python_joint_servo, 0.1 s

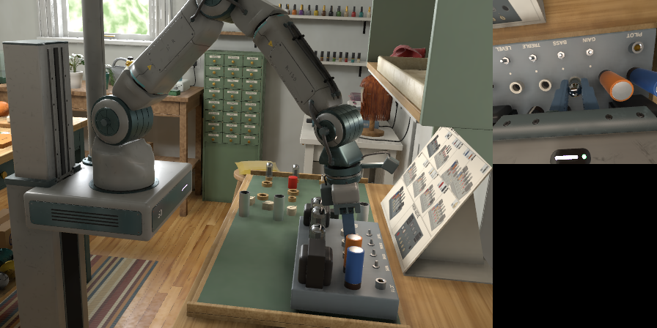R joints 13 38 -11 99 19 36 -37, 597 -186 91, 18 1 -98, 2 -100 0, 19. Torso joints 567. Base. Camera 545 -1118 496, -16 95 -28, 98 17 4
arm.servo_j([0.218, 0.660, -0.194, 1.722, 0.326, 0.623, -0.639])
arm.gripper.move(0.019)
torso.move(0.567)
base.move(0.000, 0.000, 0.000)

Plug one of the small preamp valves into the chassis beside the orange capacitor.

arm.servo_j([0.218, 0.658, -0.195, 1.720, 0.325, 0.627, -0.638])
arm.gripper.move(0.030)
